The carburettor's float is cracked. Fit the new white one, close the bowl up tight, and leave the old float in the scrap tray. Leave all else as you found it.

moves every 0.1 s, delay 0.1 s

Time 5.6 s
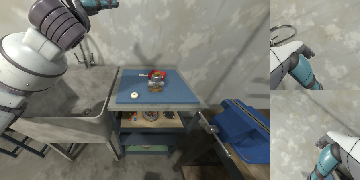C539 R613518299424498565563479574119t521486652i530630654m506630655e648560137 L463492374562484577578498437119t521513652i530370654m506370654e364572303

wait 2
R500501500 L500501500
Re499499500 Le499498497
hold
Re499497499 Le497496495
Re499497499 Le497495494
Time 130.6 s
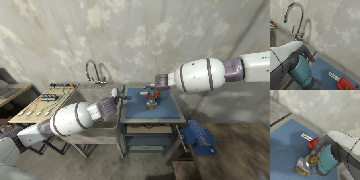C539 R534630382502600500490500599029t521533653i534583655m509582655e617520295 L479618376562557554566499425045t521487653i521397655m509445592e359608285

R500500500500468502500
R500499501500482502500
hold
hold
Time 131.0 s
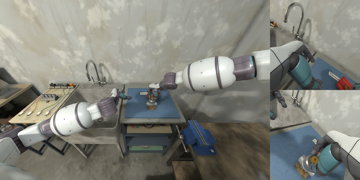C539 R534630382501600500460500592029t521533653i534583655m509582655e618516293 L479618376562557554566499425045t521487653i521397655m509445592e359608285

hold
hold
Rt500501500i500499500m500499500
R500500500500501500500t500504500i500495500m500496500e506508498
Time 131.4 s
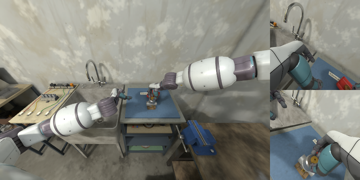C539 R534630382500600500461500592029t521533653i534583655m509582655e618517293 L479618376562557554566499425045t521487653i521397655m509445592e359608285

Rt500505500i500494500m500495500e508513497
R501500500500502500500t500505500i500494500m500495500
Rt500504500i500494500m500499500e504506498
R500501499500502500500t500501500i500499500m500499500
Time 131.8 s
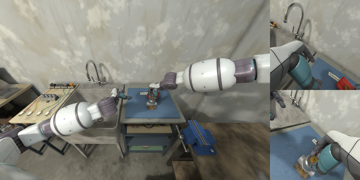C539 R534630383500600500463500593020t521537654i534576655m509578655e620521292 L479618377562557554566499425045t521487653i521397655m509445592e359608285

R500501500500504500500t500506498i499497498m500497498
R500501500500508500500t501512496i498494497m499493497
R500501500500521500500t502516495i498492497m499492497e504523502
R500500500500534500500
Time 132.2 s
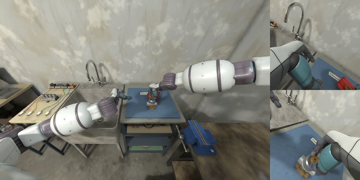C539 R534630383500600500473500596017t521538653i533576654m509577654e621523292 L479618377562557554566499425045t521487653i521397655m509445592e359608285

R500500501500543500500
R499500501500548499500
R498501501499551499500
R498501501499553499500e457508529
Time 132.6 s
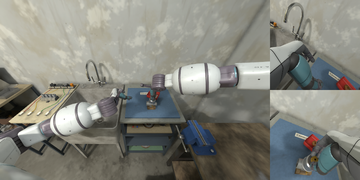C539 R534630383499600500538500593017t521539653i533575654m508577654e616531298 L479618377562557554566499425045t521487653i521397655m509445592e359608285

R499501501499553498500
R499501501499552498500e451505527
R499501501499552498500
R499500501498552499500
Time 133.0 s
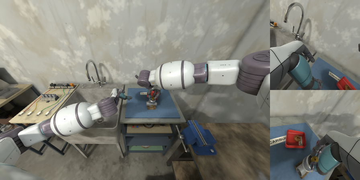C539 R534630384499600501596501529016t521539653i533575654m508577654e594536311 L479618377562557554566499425045t521487653i521397655m509445592e359609285

R499501500498552499500e464521516
R500501500498553499500e463508514
R500501499498553499500e466501511
R500500500499552499500e471499508
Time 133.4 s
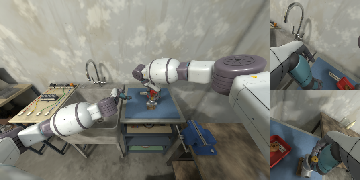C539 R534629383499600501592501461016t521539653i533575654m508576654e583541315 L479618376562557554566499425045t521487653i521397655m509445592e359608285

R500500500499552500500
R500500500499552500500
R501500500499552501500e503518501
R501500500499552501500
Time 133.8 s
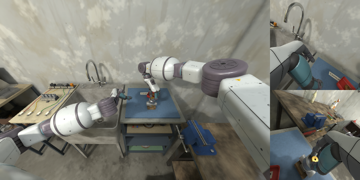C539 R534630383501600501538501407016t521539653i533575654m508577654e576545318 L479618376562557554566499425045t521487653i521397655m509445592e359608285

R501500500499552501500
R501499500499552501500
R501499500499540501500
R500499500500520501500
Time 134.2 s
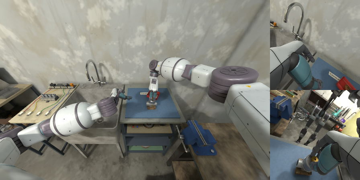C539 R535630383501600500463500407016t521539653i533575654m508577654e585550315 L479618376562557554566499425045t521487653i521397655m509445592e359608285

hold
Rt501514496m500493497
hold
R500499500t500507498i500496499m500496499
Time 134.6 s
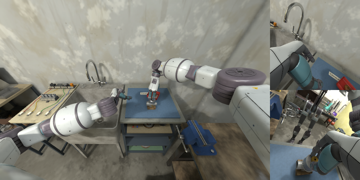C539 R535630383500600500454500411016t521539653i533575654m509577654e589551313 L479618376562557554566499425045t521487653i521397655m509445592e359608285

R501498500500499501500t501500500i500499500m499500500
R500498500500495500500t500499500i500501500m500501500
R499499500500491500500
R499499500500479500500t500499500i500501500m500501500
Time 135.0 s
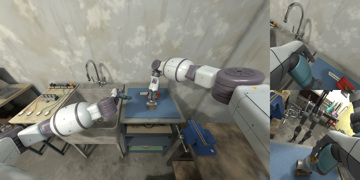C539 R534629383500600500460500408020t521537653i534577654m508578655e587551314 L479618376562557554566499425045t521487653i521397655m509445592e359608285

R499500500501462500500i500501500e472492510
R498501500501452499500t500497500i500503500m500504500
R498500500501449499500m500503500
R498501500501448499500t500498500
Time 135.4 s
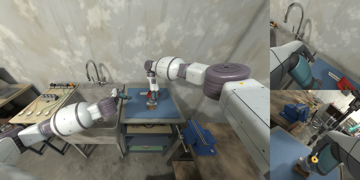C539 R534629383499600501524501403025t521535653i534579654m508581655e578547317 L479618376562557554566499425045t521487653i521397655m509445592e360608285

R500500500501448499500i500502500m500501500
R500500499501448499500i500502500e500475500
R500499500501448499500m501501500
R499499500501448499500t500499500i500501500
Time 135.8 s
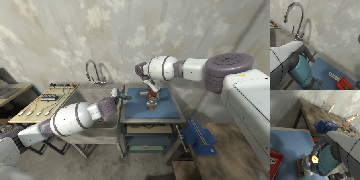C539 R534629384499600500586501448027t521534653i534582654m508582655e577537317 L479618376562557554566499425045t521487653i521397655m509445592e359608285

R500500499501448499500i500501500
R500500499501448500500
R501500499501448500500e529474486
R501500499501448500500
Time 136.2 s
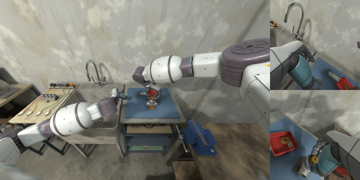C539 R534629384500600500599500514029t521533653i534582654m509583655e584530314 L479618376562557554566499425045t521487653i521397655m509445592e359608285

R500499499501448501500
R500499499501448501500
R501500499501448501500e542487475
R501500498501448502500
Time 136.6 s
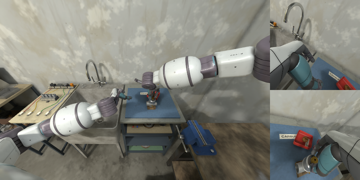C539 R534629383501600500560499580029t521533653i534582654m509583655e599521306 L479618376562557554566499425045t521487653i521397655m509445592e359608285

R501500498501448502500e540494473
R502500499501452502500
R501499500500458502500
R500501499500462502500e509486489
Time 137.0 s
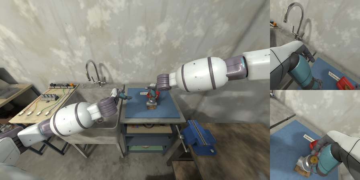C539 R534630383502600500491500600029t521533653i534582654m509583655e614517296 L479618377562557554566499425045t521487653i521397655m509445592e359608285

R500500500500474502500
R500499501500489502500
hold
hold
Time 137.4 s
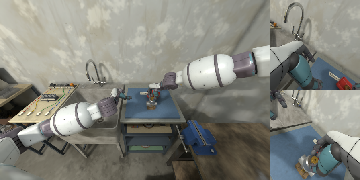C539 R534630382500600500460500592029t521533653i534582654m509583655e616513294 L479618376562557554566499425045t521487653i521397655m509445592e359608285

hold
hold
Rt500501500i500498500m500497499e504506499
R500500500500501500500t500504500i500495500m500494499
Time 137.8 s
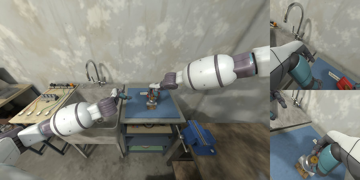C539 R534630382500600500461500592029t521533653i534582654m509583655e615513293 L479618376562557554566499425045t521487653i521397655m509445592e359608285

R501501500500502500500m500495500e507511498
Rt500504500i500495500m500496500e509513497
R501500500500501500500t500503500i500495500m500501500
R501500500500502500500t500498500i500495500m500501500e506511498
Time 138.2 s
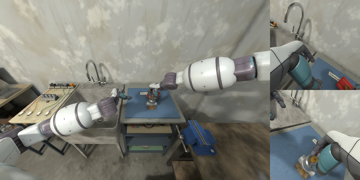C539 R534630382500600500463500593020t521537653i534577655m509578655e619518293 L479618376562557554566499425045t521487653i521397655m509445592e359608285

R500500500500504500500t500502499i499499499m500497499e507514498
R500501500500508500500t501509498i499497498m500494498e507518499
R500501500500521500500e507529501
R500500500500534500500t501509498i499496499
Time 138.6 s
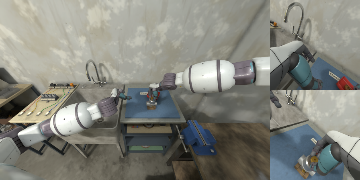C539 R534630383500600500473500596018t521538653i534576654m509577654e621523292 L479618376562557554566499425045t521487653i521397655m509445592e359608285

R500500500500543499500t501510497i499495498m499495498
R499500501500549499500t501512497i499494499m499494498
R498501501500552499500t501513496i499493498m499493497
R498501501499552498500t502514496
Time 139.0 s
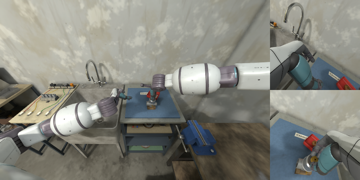C539 R534630383498600501547500588017t521539653i534575654m509577654e613533300 L479618377562557554566499425045t521487653i521397655m509445592e359608285

R499501501499552498500t502515496i499493498m500492498e454508529
R499501501499552498500e452505527
R499500501499552498500
R499500501498553499500
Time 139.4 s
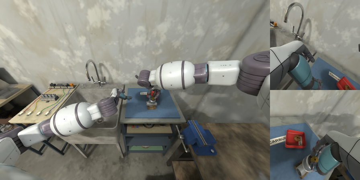C539 R534629383499600501592501538017t521538653i534575654m509576654e599535309 L479618376562557554566499425045t521487653i521397655m509445592e359608285

R499501501498553499500e463520515
R500501500498552499500e463507513
R500501500499552499500e464496511
R500500500499552499500e472502509
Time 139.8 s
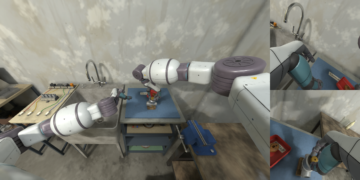C539 R534630383499600501588501452017t521538653i534575654m509576654e580541317 L479618377562557554566499425045t521487653i521397655m509445592e359608285

R500500501499552500500e482510506
R501501501499552500500
R501500501499552500500
R501500500499552501500
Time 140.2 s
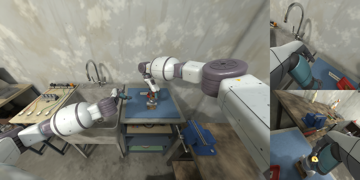C539 R535630383501600501538501407017t521538653i534575654m509576655e576545318 L479618377562557554566499425045t521487653i521397655m509445592e359608285

R501500500499552501500
R502499500500553501500
R501499500500541501500e532503489
R501499500500520501500
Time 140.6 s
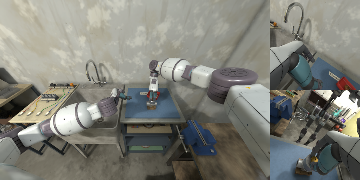C539 R535630383501600500458501409017t521538653i534575654m509576655e588551314 L479618377562557554566499425045t521487653i521397655m509445592e359608285

hold
hold
hold
hold
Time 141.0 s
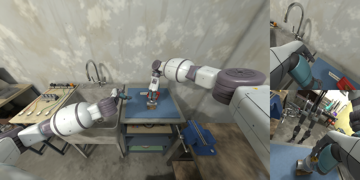C539 R535630383500600500454501411017t521539653i534575654m509576655e590551313 L479618376562557554566499425045t521487653i521397655m509445592e360608285

hold
R501499500
hold
hold
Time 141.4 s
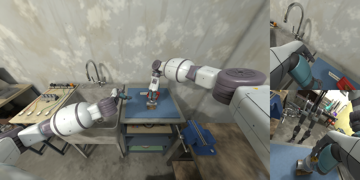C539 R535630383500600501454501411017t521539653i534575654m509576655e589551313 L479618377562557554566499425045t521487653i521397655m509445592e359608285

R500499500t501511497i499495498m500494497
R501498500500498500500t500504499i500498499m500498499
R501498500500493500500t500499500i500501500m500501500
R499498500500486500500
R499499500500471500500t500499500i500501500m500501500
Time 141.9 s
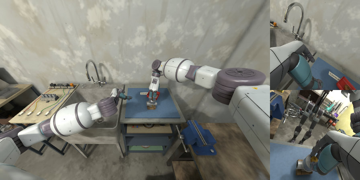C539 R535629383500600501461500408019t522537653i534577654m509577655e587551314 L479618377562557554566499425045t521487653i521397655m509445592e359608285

R499501500500456500500t500499500m500501500
R498501500501449499500t500497500i500503500m500503500
R498501500501448499500t500495500i500504500m500504500
R499500500501448499500t500497500i500503500e489479503
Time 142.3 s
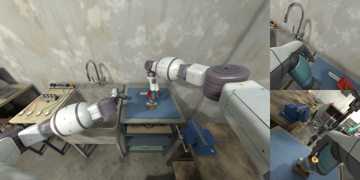C539 R535629383499600501525501403024t522535653i534579654m509580655e578547317 L479618376562557554566499425045t521487653i521397655m509445592e360608285

R500500499501448499500t500499500i500503500m500503500
R500500499501448499500
R500501499501448499500
R500500500501449499500m500500499
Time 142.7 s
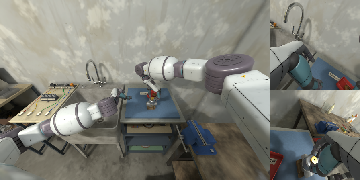C539 R534629384499600500586501449029t522533653i534582655m509583655e579537317 L479618377562557554566499425045t521487653i521397655m509445592e359608285

R500500500501449500500e521472491
R500501499501448500500i499500500
R501500499501448500500
R501499499501448501500
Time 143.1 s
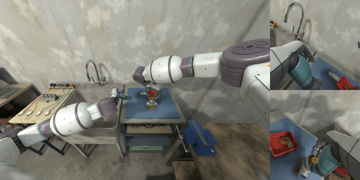C539 R534629383500600500599500514029t522533653i534583655m509583654e586529313 L479618376562557554566499425045t521487653i521397655m509445592e359608285

R501500498501448501500e540481478
R501500498501449501500
R501500498501449502500
R501500499501448502500e543494472
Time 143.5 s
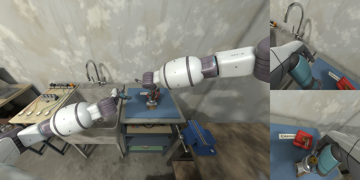C539 R534629383502600500552499585029t522533653i533583655m509583654e606520302 L479618376562557554566499425045t521487653i521397655m509445592e359608285

R501501498501449502500
R501500499500454502500e526492479
R500501499500460502500
R500500500500467502500
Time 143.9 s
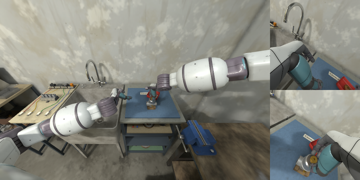C539 R534630382502600500490500600029t522533653i533583655m509583654e615518295 L479618376562557554566499425045t521487653i521397655m509445592e359608285

R500500500500482502500e501490496
hold
R500500500
R501501500500500501500
